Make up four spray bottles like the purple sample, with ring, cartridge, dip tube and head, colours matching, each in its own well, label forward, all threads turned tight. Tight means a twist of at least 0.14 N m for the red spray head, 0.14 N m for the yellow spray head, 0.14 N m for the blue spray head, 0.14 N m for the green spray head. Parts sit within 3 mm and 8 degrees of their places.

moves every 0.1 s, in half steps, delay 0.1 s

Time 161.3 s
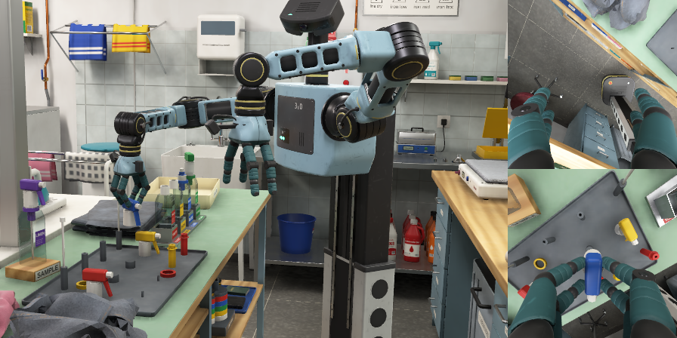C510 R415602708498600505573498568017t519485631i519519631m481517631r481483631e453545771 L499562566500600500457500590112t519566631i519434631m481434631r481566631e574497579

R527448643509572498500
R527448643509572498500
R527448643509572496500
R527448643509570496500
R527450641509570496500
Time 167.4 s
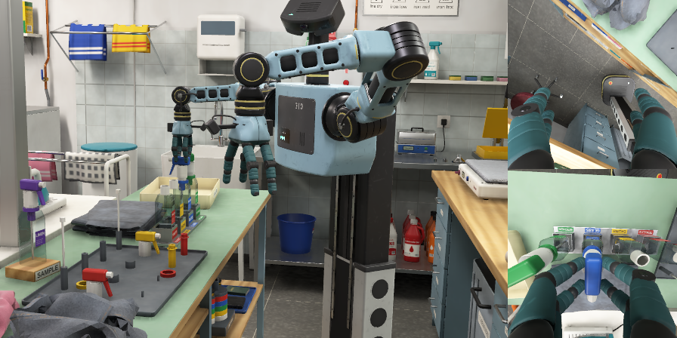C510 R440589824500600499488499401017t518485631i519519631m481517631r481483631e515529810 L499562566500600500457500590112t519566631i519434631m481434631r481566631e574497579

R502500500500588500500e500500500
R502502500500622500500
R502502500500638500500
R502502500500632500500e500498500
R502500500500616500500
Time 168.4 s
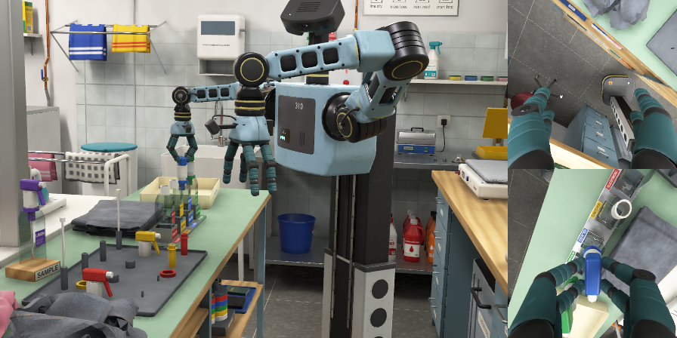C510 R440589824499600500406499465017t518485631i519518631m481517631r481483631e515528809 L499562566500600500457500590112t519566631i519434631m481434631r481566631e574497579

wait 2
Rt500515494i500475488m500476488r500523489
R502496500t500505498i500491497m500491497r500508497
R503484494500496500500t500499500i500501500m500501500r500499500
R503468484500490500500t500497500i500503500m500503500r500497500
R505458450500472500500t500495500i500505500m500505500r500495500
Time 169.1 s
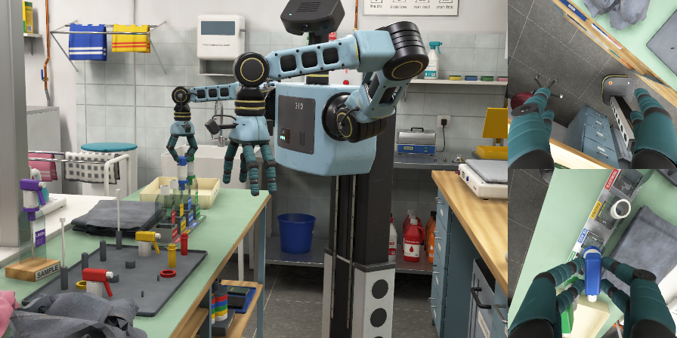C510 R440589824499600499406499466020t518484631i519520631m481518631r481482631e515527809 L499562566500600500457500590112t519566631i519434631m481434631r481566631e574497579

R506454414500454502500t500482500i500517500m500517500r500483500
R508470379500436500500t500478500i500520500m500520500r500480500e510502500
R508490359500424500500t500484500i500514500m500515500r500484500
R507514351500418500500
R507532351498418500500r500497500
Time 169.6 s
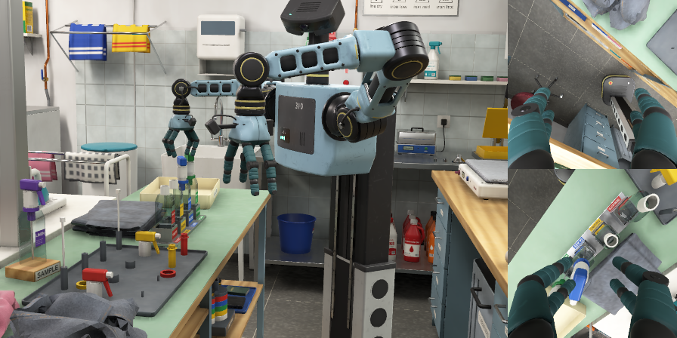C510 R440582808499600500421499439058t518463631i519537631m481536632r481464631e517526809 L499562566500600500457500590112t519566631i519434631m481434631r481566631e573497579

R509544351498418500500e467508500
R509550349498418500500e457516502
R509550349498418500500
R507550349498418500500
R507550351498418500500
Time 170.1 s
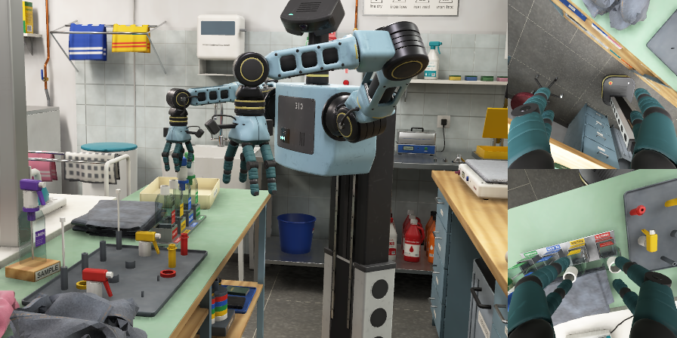C510 R441590778499600500466500406061t518462631i519539631m481538631r481461631e511528809 L499562566500600500457500590112t519566631i519434631m481434631r481566631e573497579

R509552351498418500500
R509558353498420500500
R508564355498420500500
R510570359498422500500
R509574361498424500500
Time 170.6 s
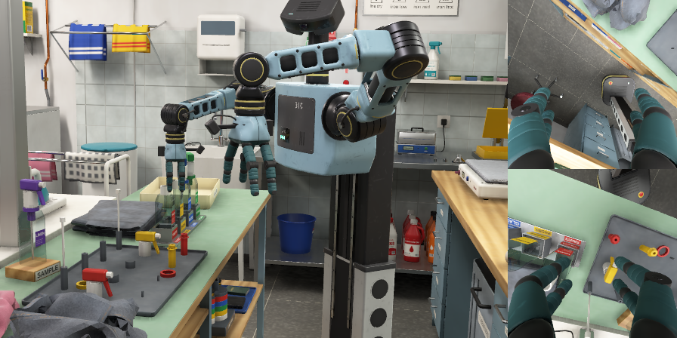C510 R442601749500600501520501402061t518462631i519539631m481538631r481461631e491532806 L499562566500600500457500590112t519566631i519434631m481434631r481566631e574497579

R509576361498426500500
R507576363498426500500
R509576363498426502500
R509578363498424502500
R509578363498424502500e417564385
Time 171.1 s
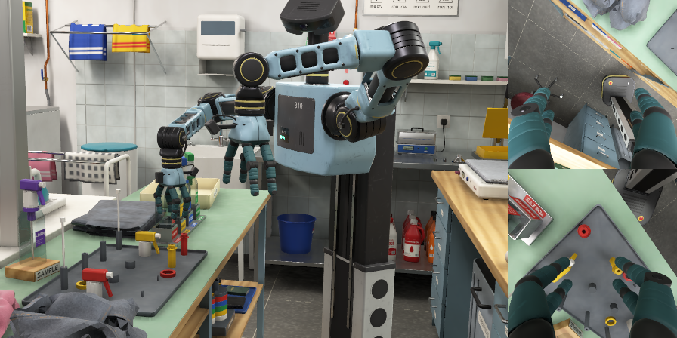C510 R443616722501600501566500425061t518462631i519539631m481538631r481461631e468544792 L499562566500600500457500590112t519566631i519434631m481434631r481566631e574497579

R507578363498426502500e427558377
R506578365498426502500e438554371
R507576371498430502500
R506574399500444502500
R504568432500462502500
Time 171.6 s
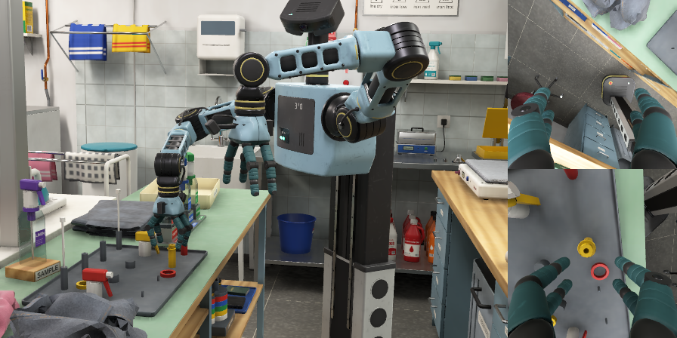C510 R444632695501600501594499467061t518462631i519539631m481538631r481461631e454556768 L499562566500600500457500590112t519566631i519434631m481434631r481566631e574497579

R503550464
R503532486498490502500
hold
hold
R500502502
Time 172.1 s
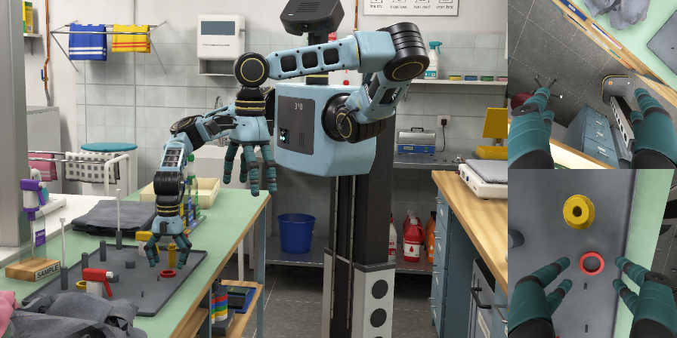C510 R444642686501600501599500483061t518462631i519539631m481538631r481461631e452561758 L499562566500600500457500590112t519566631i519434631m481434631r481566631e574497579

hold
hold
hold
R502500502
hold
hold
R501500504
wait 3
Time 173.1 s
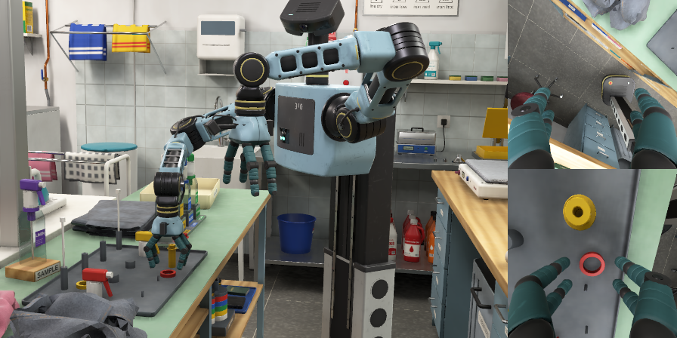C510 R444642686500600500599500484061t518462631i519539631m481538631r481461631e452561758 L499562566500600500457500590112t519566631i519434631m481434631r481566631e574497579

R499514504t500506500i500494500m500494500r500506500
R499528504t500512500i500488500m500488500r500512500
R501536504t500512500r500512500
R502534502t500512500i500488500m500488500r500512500
R502524502t500512500i500487500m500487500r500512500
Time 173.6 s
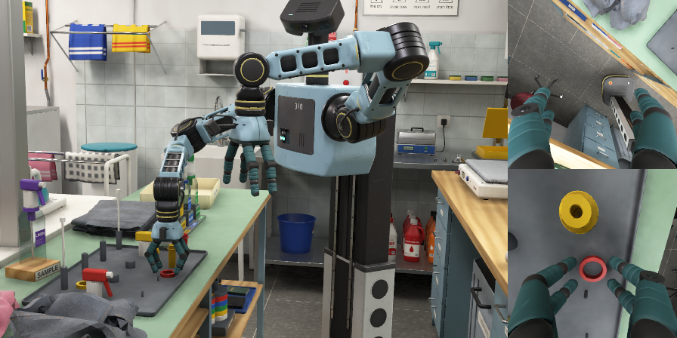C510 R444646687501600500599500483040t518473631i519529631m481529632r481471631e453562757 L499562566500600500457500590112t519566631i519434631m481434631r481566631e574497579

Rt500505500i500493500m500494500r500506500
Rt500505499i500493498m500492498r500507498
Rt500504498i500494498m500492497r500507498
Rt500506499i500493498m500491498r500508498
Rm500492498
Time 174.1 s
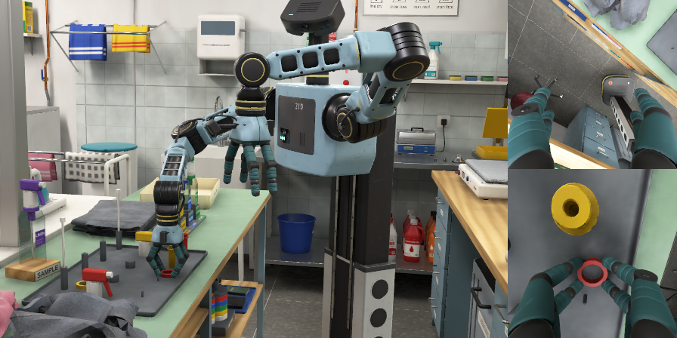C510 R444648687500600500599500484025t518480631i519521631m481521631r481479631e453564757 L499562566500600500457500590112t519566631i519434631m481434631r481566631e574497579

R502500502t500505499
R502490502
R502478502
R502458502
R502448502
R502454502
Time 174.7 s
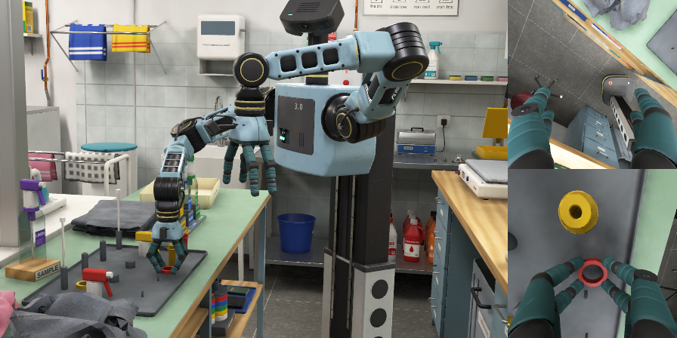C510 R444644687500600500599500484024t519481631i519521631m481521631r481480631e453562758 L499562566500600500457500590112t519566631i519434631m481434631r481566631e574497579

R502468502
hold
hold
hold
hold
B501501500
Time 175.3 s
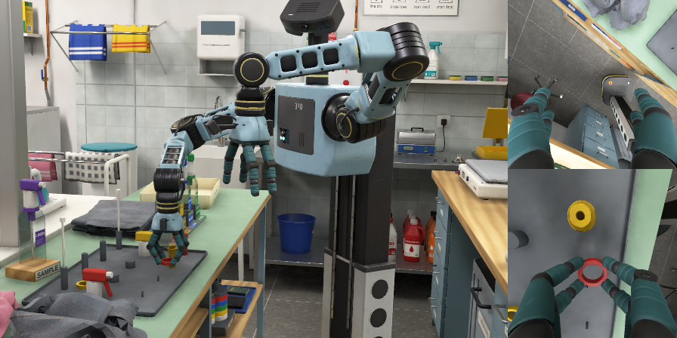C510 R444639687500600500599500484024t519481631i519521631m481521631r481480631e452560759 L499562566500600500457500590112t519566631i519434631m481434631r481566631e574497579

B505506500
B512516499
B520528499
R500500490 B527539499
B533546499
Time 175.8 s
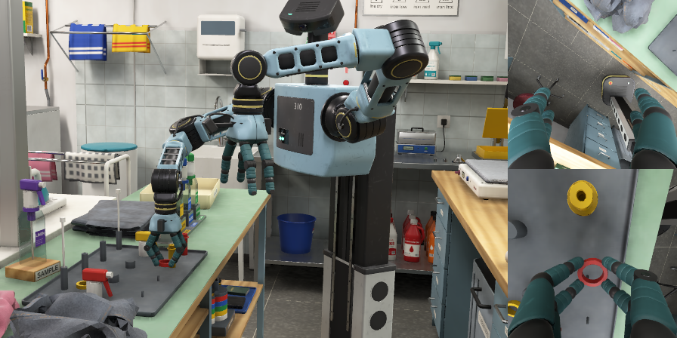C510 R443639681500600499599500483024t519481631i519521631m481521631r481480631e451560751 L497561561500600499457501590112t519566631i519434631m481434631r481566631e572497571

B536549498
B536549498
B533546498
B528539499
R502498509 B522530499
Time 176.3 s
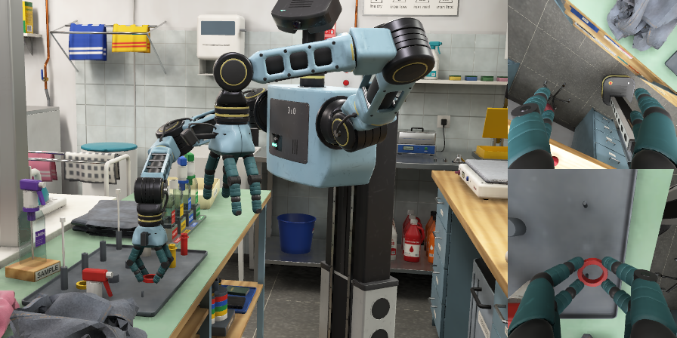C510 R437640648500600501598500483024t519481631i519521631m481521631r481480631e446560721 L490563527500600501457500590112t519566631i519434631m481434631r481566631e566497540

B514519499
hold
hold
hold
hold
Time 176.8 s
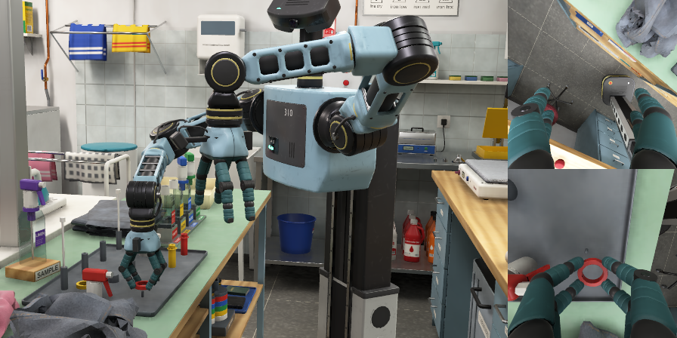C510 R435639639500600500598500482024t519481631i519521631m481521631r481480631e444560712 L488562517500600500458500591112t519566631i519434631m481434631r481566631e564497530

hold
hold
hold
hold
hold
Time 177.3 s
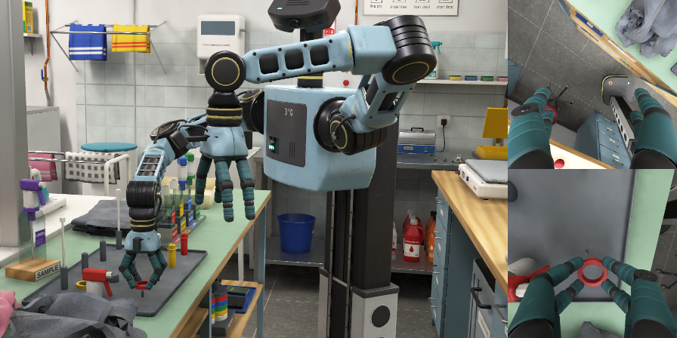C510 R435639639500600500598500483024t519481631i519521631m481521631r481480631e444560711 L488563517500600500458500591112t519566631i519434631m481434631r481566631e564497530

hold
hold
hold
hold
R501498504
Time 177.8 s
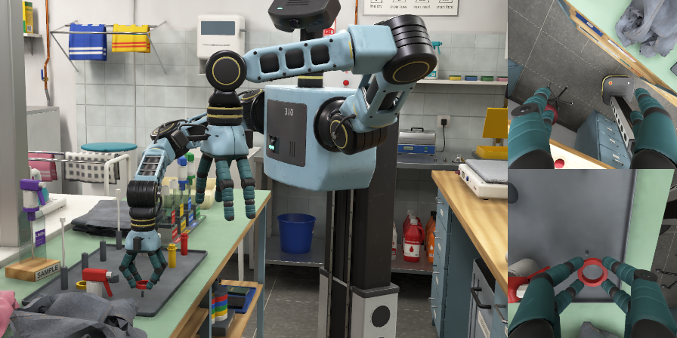C510 R435639639500600500598500482024t519481631i519521631m481521631r481480631e444560711 L488562518500600500458500591112t519566631i519434631m481434631r481566631e564497530

R501494518
R499488536502500500500
R498476567502500498500
R497468593505500497500
R497460617505500495500
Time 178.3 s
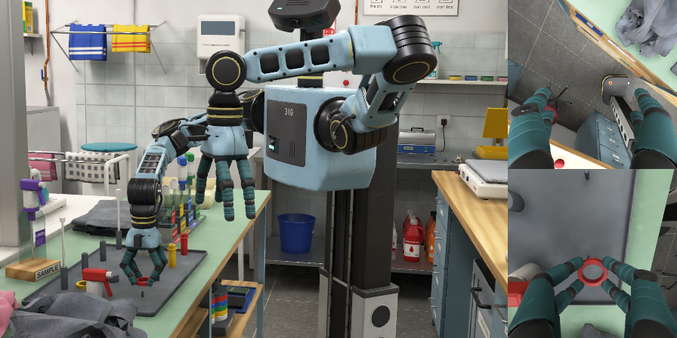C510 R435638643500600501598500482024t519481631i519521631m481521631r481480631e445559715 L488562518500600500458500591112t519566631i519434631m481434631r481566631e564497530

R496454631507500495500
R497452640507500495500
R496452642507500495500
R496452642507500495500
R496452642509500496500
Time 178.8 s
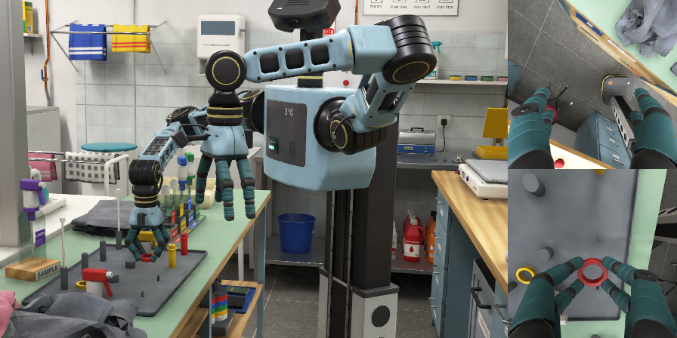C510 R433629668503600504598498482024t519481631i519521631m481521631r481480631e453550735 L488562518500600500458500591112t519566631i519434631m481434631r481566631e564497530

R496452642509500496500
R496452644509500496500
R496450644507500495500
R496450644507500495500
R496450642507500495500
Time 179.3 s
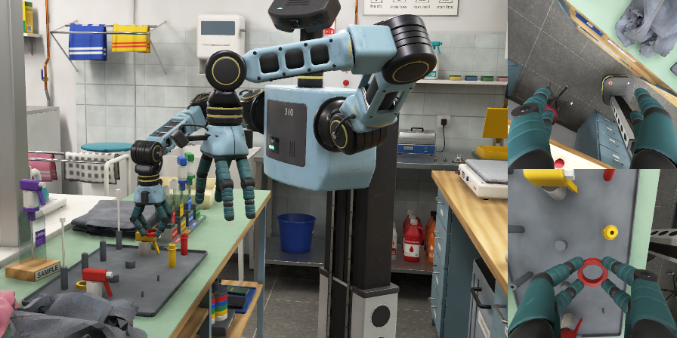C510 R432620696505599509598496482024t519481631i519521631m481521631r481480631e470539751 L488562518500600500458500591112t519566631i519434631m481434631r481566631e564497530

R496450642509500496500e581468535
R496452642509500496500
R499452640509500496500
R496452642507500495500
R497450640507500495500
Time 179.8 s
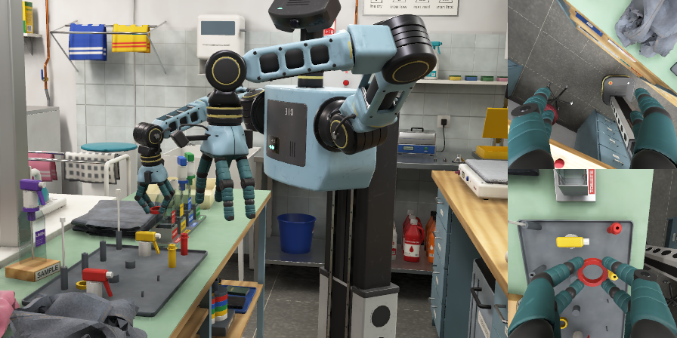C510 R431610724508599513598494482024t519481631i519521631m481521631r481480631e486532759 L488562518500600500458500591112t519566631i519434631m481434631r481566631e563497530

R496450642509498496500e549488509
R499452640509498496500
R497456640509500496500
R497462636
R497472615507500497500
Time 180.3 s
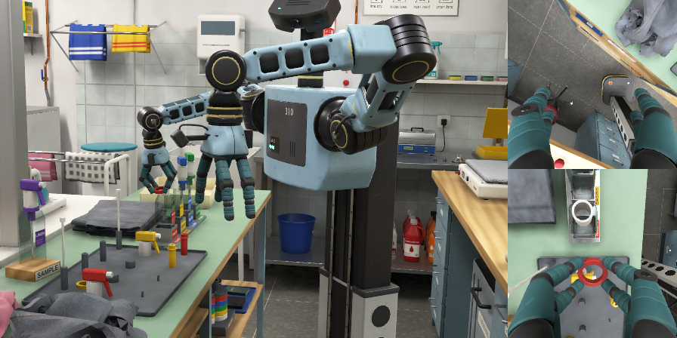C510 R430601752511598517598492482024t519481631i519521631m481521631r481480631e496529760 L488562518500600500458500591112t519566631i519434631m481434631r481566631e563497530

R500482589507500497500
R500490557
R500494533
hold
hold
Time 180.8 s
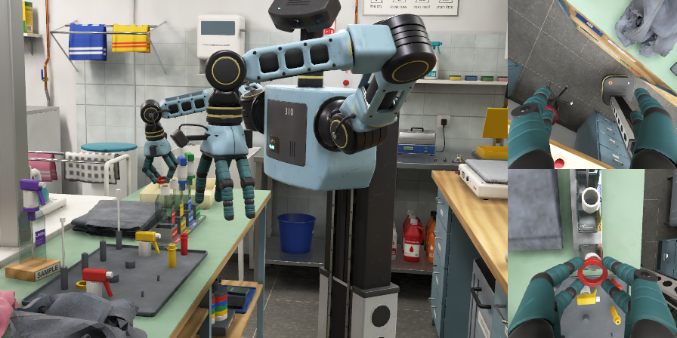C510 R429597770513597520598490482024t519481631i519521631m481521631r481480631e497528760 L488562518500600500458500591112t519566631i519434631m481434631r481566631e563497530

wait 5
R502498498
hold
Ri501493498m501493498r501506498
hold
hold
R505510497502500500500
R507520497
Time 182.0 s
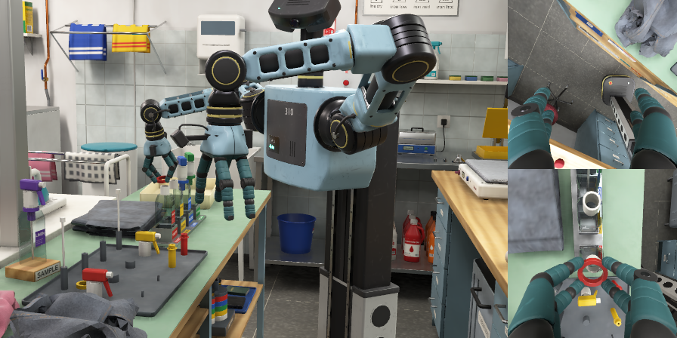C510 R429597770513597521598491482024t519481631i519521631m481521631r481480631e497528760 L488562518500600500458500591112t519566631i519434631m481434631r481566631e563497530

R507524497502498500500
R506520501502502502500
R507512507501512504500
R510504514498526510500e512506502
R512502514489534514500
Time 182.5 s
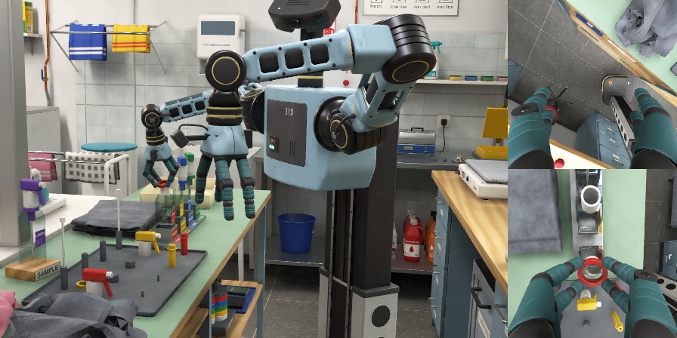C510 R430601770513597522598492480024t519481631i519521631m481521631r481480631e497528760 L488562518500600500458500591112t519566631i519434631m481434631r481566631e563497530

R510502512478538520500
R509506508471540523500
R505510505469540523500i501493498m501493498r501506498
R504522503479530516500i501493498m501493498r501506498
R502534500i501493498m501493498r501506498
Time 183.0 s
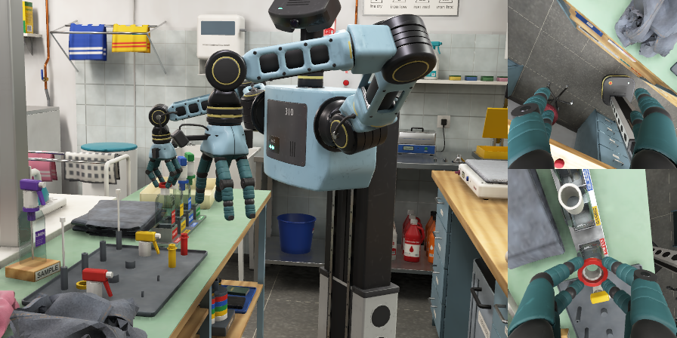C510 R431602772504600507590499457024t519481631i519521631m481521631r481480631e503529761 L488562518500600500458500591112t519566631i519434631m481434631r481566631e563497530

R502534500i501493498m501493498r501506498
R502526498i501493498m501493498r501506498
Ri501493498m501493498r501506498
Ri501493498m501493498r501506498
Ri501493498m501493498r501506498
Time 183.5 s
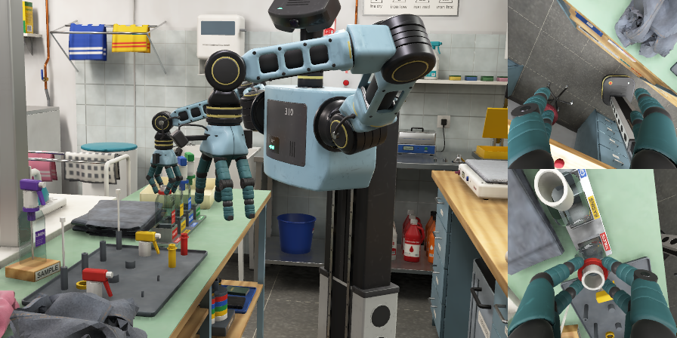C510 R431608772501600501587500451024t519481631i519521631m481521631r481480631e503530761 L488562518500600500458500591112t519566631i519434631m481434631r481566631e563497530

Ri501493498m501493498r501506498
R502500500i501493498m501493498r501506498
Ri501493498m501493498r501506498
Rt500503499i501495499m501495499r501504499
Rt500501500i500498500m500498500r500501500
R504494501t500499500i500501500m500501500r500499500
R504480501t500497500i500503500m500503500r500497500
R505464497t500495500i500505500m500505500r500495500e514502501
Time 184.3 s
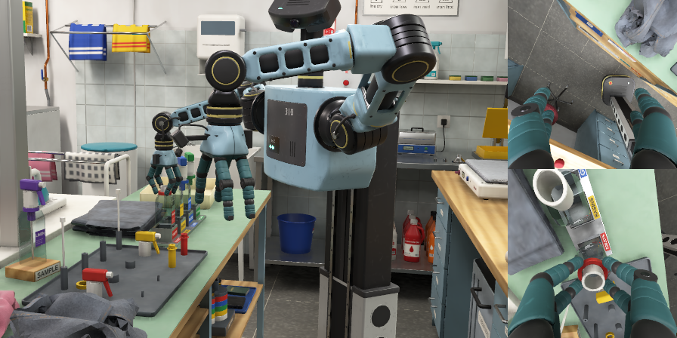C510 R431608772501600501587500451025t519480631i519522631m481521631r481479631e503530761 L488562518500600500458500591112t519566631i519434631m481434631r481566631e563497530

R510442477500506500500t500486500i500513500m500513500r500486500
R521430453500512500500t500488500i500510500m500511500r500489500
R535438419500522498500t500492500m500507500r500493500
R548460393502528498500i500502500
R554502382503530496500e533488496
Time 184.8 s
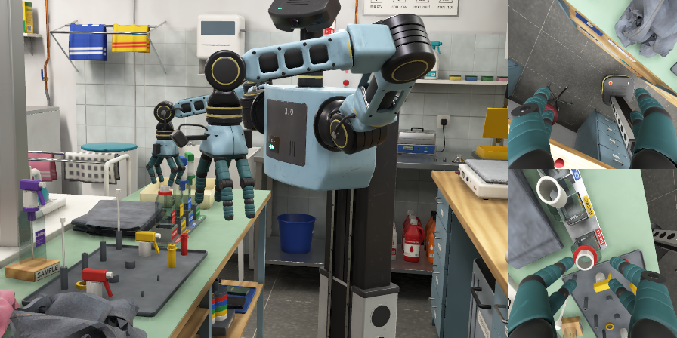C510 R433598766501600502584500446049t519467631i519533631m481533631r481467631e508528761 L488562518500600500458500591112t519566631i519434631m481434631r481566631e563497530

R552542383503530496500e519494497
R548578395501528496500e498500500
R539604408498524498500e477506502
R535618421498520498500e461510503
R531620432498518500500e453516504
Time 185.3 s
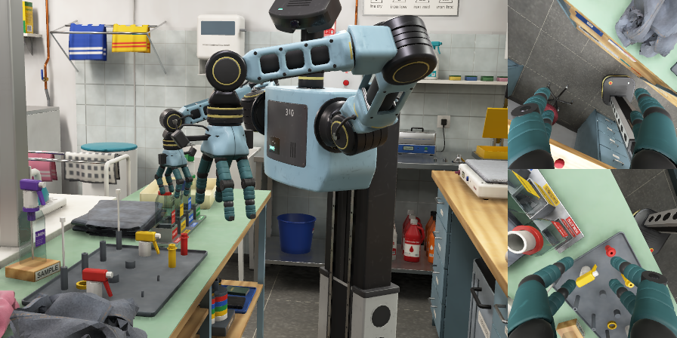C510 R442606745503600504572501431050t519467631i519533631m481533631r481467631e511527761 L488562518500600500458500591112t519566631i519434631m481434631r481566631e563498530

R526604446500514500500
R521582461500510500500
R515552474
R511530486
hold
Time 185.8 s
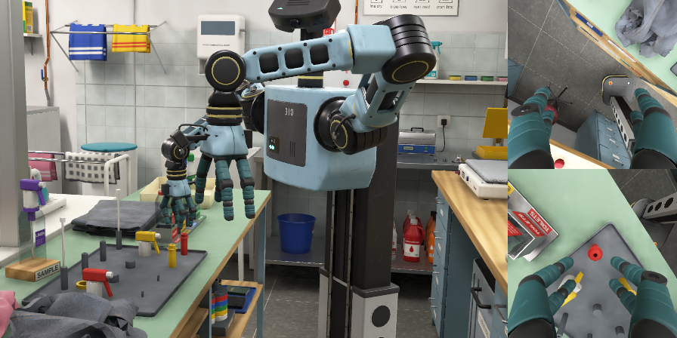C510 R447626734504600504565500424050t519467631i519533631m481533631r481467631e502529761 L488562518500600500458500591112t519566631i519434631m481434631r481566631e563497530

hold
hold
hold
R500514500t500506500i500494500m500494500r500506500
R500530500t500512500i500488500m500488500r500512500
